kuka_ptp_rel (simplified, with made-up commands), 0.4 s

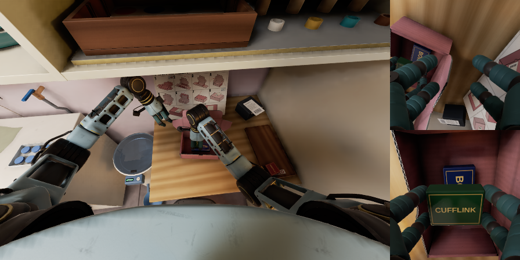R joints 21 -6 -36 86 8 -107 42, 427 -11 951, -1 -1 -100, 100 -7 -1, 56, tips 18 -36 131, 19 37 131, -19 37 131, -19 -36 131. L joints 43 34 -42 90 67 -91 -119, 509 147 1041, 0 -34 -94, 91 39 -14, 38, tips 19 27 131, 19 -27 131, -19 -27 131, -19 27 131. Torso joints 871. Base. Head 0 58. Camera 123 2 1557, 53 0 -85, 0 -100 0

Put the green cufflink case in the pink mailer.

R: PTP_REL {A1 0.21, A2 -0.54, A3 -0.19, A4 -7.02, A5 -0.34, A6 6.29, A7 -0.78}
R: GRIP(41.9)
L: PTP_REL {A1 -0.08, A2 0.10, A3 0.05, A4 0.13, A5 0.04, A6 0.02, A7 0.00}
L: GRIP(37.6)
